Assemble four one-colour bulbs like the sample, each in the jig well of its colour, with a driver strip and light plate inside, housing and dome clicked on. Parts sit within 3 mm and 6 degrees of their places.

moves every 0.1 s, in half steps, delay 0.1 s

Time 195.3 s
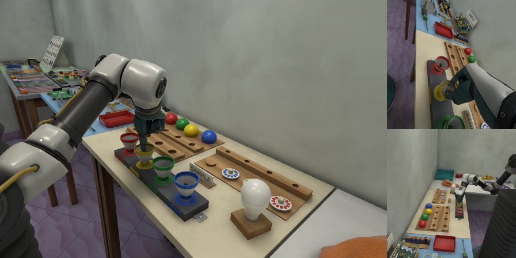C523 R471573392497600502490498599002t516534624i516557625m506545563r490543556l478542551e435552306

R499498502t501505499i501495499
R499496502t499500500i500499500
R499494502t500498500i500502500
R499488502t500496500i499504500
R502480501500502500500t500490500i499512500m500500502r500499502l500499501
R510474498498506499500i499511500m500498506r500497503l500500503
R531478494498516499500t499495500m500499504r500498506l500499503
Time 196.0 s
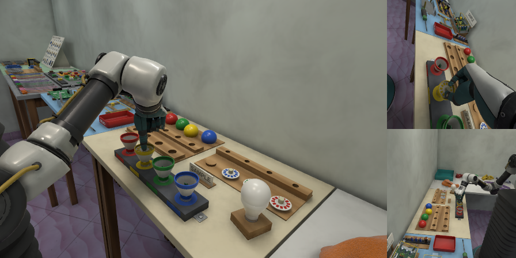C523 R471571392497600502491498600010t516529624i516563625m506545563r490543556l478542551e437551306

R555486489501524498500m500499506r500499504l501498506
R574494484501532498500m500500506
R585500480498536499500r500500502l500500503
R591504481498538499500r500500502l500500502
R593504482499540497500m500500502r500500502
